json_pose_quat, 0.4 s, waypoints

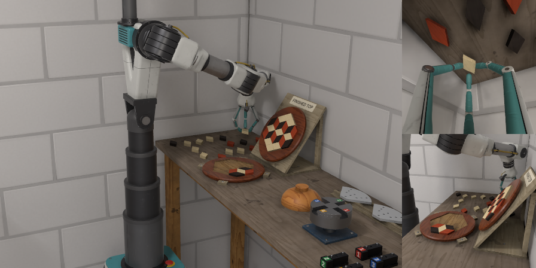R 602 246 837, 16 30 -94, -55 82 17, 29, tips 0 -23 199, 19 13 199, -15 8 198. Base. Camera -618 -1912 1596, 40 87 -30, 91 -42 0
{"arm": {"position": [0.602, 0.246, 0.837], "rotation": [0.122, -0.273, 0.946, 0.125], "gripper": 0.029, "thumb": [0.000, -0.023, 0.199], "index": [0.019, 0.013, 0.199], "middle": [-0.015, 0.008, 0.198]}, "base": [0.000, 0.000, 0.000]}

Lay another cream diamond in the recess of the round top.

{"arm": {"position": [0.498, 0.141, 0.859], "rotation": [0.120, -0.268, 0.948, 0.124], "gripper": 0.015, "thumb": [0.000, -0.020, 0.198], "index": [0.016, 0.009, 0.197], "middle": [-0.015, 0.009, 0.198]}}
